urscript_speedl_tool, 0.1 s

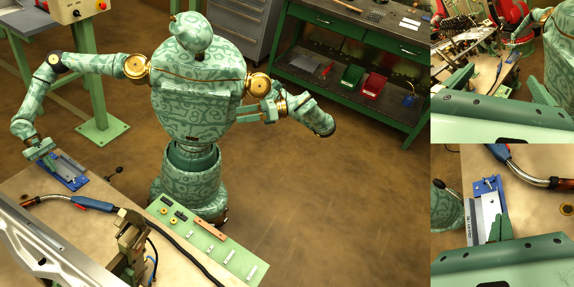R -555 1099 888, 53 77 -37, -58 0 -82, 1. L 160 694 847, -96 29 -3, 10 41 91, 110. Base. Camera 1824, 8 70 71, 99 -11 0

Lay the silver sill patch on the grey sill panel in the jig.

speedl(in_tool([-0.016, -0.004, 0.017, 0.00, 0.00, 0.00]), a=5) # right
rq_move(255) # right
speedl(in_tool([0.000, 0.000, 0.000, 0.00, 0.00, 0.00]), a=5) # left
rq_move(0) # left
set_base([0.000, 0.000, 0.00])
